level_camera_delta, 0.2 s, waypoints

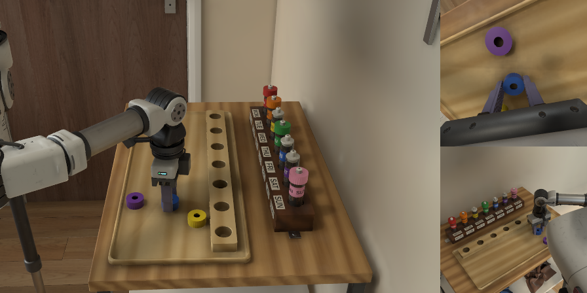R -95 671 866, 0 100 0, 10 0 100, 37. Base. Camera 696, 1 53 85, 100 -2 0

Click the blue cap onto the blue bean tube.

R500500500500500500464 B500500500
